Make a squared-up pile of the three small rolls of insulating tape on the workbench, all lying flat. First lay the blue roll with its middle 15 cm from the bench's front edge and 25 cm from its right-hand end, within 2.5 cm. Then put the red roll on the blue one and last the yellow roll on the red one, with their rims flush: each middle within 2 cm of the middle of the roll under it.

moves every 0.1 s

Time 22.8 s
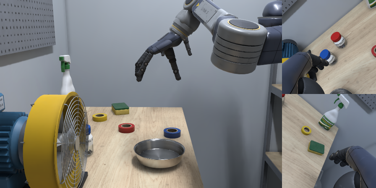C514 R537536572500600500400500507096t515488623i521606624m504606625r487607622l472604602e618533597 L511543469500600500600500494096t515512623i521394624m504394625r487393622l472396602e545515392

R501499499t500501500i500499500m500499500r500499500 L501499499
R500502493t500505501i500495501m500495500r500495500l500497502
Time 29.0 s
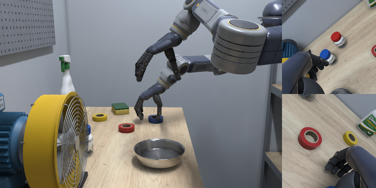C514 R505595531500600500400500506050t514512624i521576626m504576625r487577622l472579609e590549582 L511543469500600500600500494096t515512623i521394624m504394625r487393622l472396602e545515392

Rt501500501
R502499499t501493500i500510500m500510500r500510500l500510500
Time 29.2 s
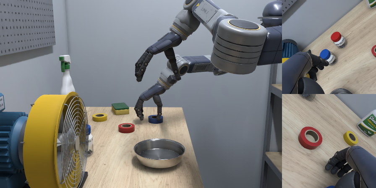C514 R505595531500600500400500506051t515510625i521576626m504576625r487577622l472579609e590549582 L511544469500600500600500494096t515512623i521394624m504394625r487393622l472396602e545515392

R502495499t500487499i500519500m500519500r500517500l500517497
R503491501t500483499i500522500m500522500r500521500l500519495
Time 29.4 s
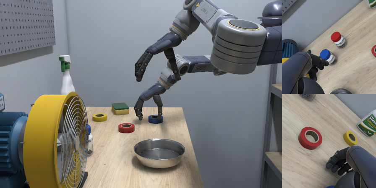C514 R505595531500600500400500506065t515505625i521585626m504585626r487585622l472588609e590549582 L511544469500600500600500494096t515512623i521394624m504394625r487393622l472396602e545515392

R505489503
R507490505r500508499
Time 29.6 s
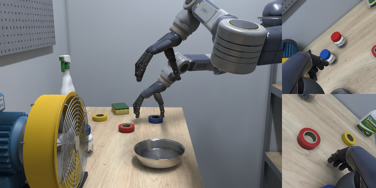C514 R506592531500600500400500506089t515495624i521599626m504598626r487598622l472598605e591548583 L511543469500600500600500494096t515512623i521394624m504394625r487393622l472396602e545515392

R509492507
R511495509
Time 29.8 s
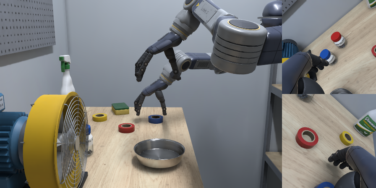C514 R508591533499600500400499506092t515493624i521600626m504600625r487600621l472600605e593548584 L511543469500600500600500494096t515512623i521394624m504394625r487393622l472396602e545515392

R512498510r500501500
R511501509e511498506
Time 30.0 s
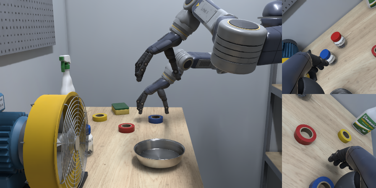C514 R510590535499600500400499506092t515493624i521600626m504600625r487600621l472600605e596548586 L511543469500600500600500494096t515512623i521394624m504394625r487393622l472396602e545515392

R509503507
R506504505
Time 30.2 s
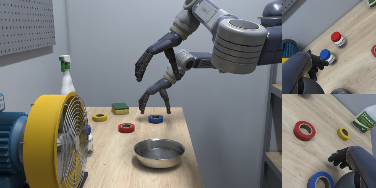C514 R512591537499600500400499506092t515493624i521600626m504600625r487601621l472600605e599548587 L511543469500600500600500494096t515512623i521394624m504394625r487393622l472396602e545515392

R504504502
hold
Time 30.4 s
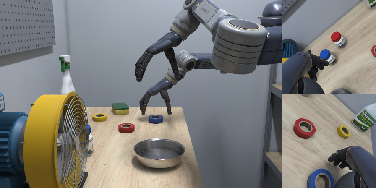C514 R513592538500600500400500506092t515493624i521600626m504600625r487601621l472600605e600548587 L511543469500600500600500494096t515512623i521394624m504394625r487393622l472396602e545515392

hold
R501500499
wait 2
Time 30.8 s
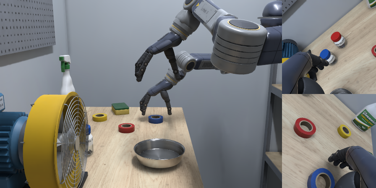C514 R513592538500600500400500506092t515493624i521600626m504600625r487601621l472600605e600549587 L511543469500600500600500494096t515512623i521394624m504394625r487393622l472396602e545515392

hold
R501506500t500506501i500496500m500496500r500495500
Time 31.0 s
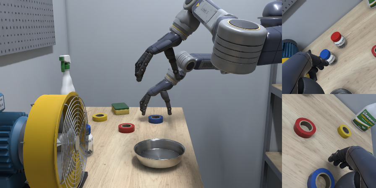C514 R513593538499600500400499506092t515493624i521600626m504600625r487601621l472600605e600549587 L511543469500600500600500494096t515512623i521394624m504394625r487393622l472396602e545515392

R500513500t500514501i500489500m500488500r500487500l500494503
R500513500501501499500t500513500i500489500m500488500r500487500
